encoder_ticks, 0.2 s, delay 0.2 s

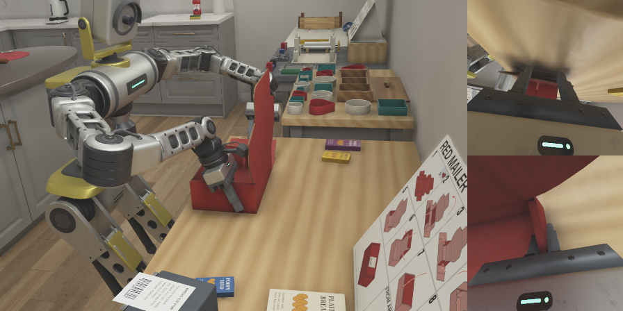R joints 84 49 -98 126 -124 77 -100, 421 -157 22, 40 1 -92, 4 -100 1, 9. L joints 60 76 -73 102 -58 67 -78, 385 261 29, -4 -66 -75, 100 -4 -2, 51. Torso joints 327. Base. Camera 678 -1076 570, -25 88 -40, 97 25 -5
3003,2604,933,3478,635,2929,909,9,2736,2911,1213,3214,1385,2815,1164,51,327,0,0,2048

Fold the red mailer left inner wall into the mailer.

2994,2603,926,3484,604,2920,921,8,2639,2925,1245,3156,1621,2775,915,51,327,0,0,2048
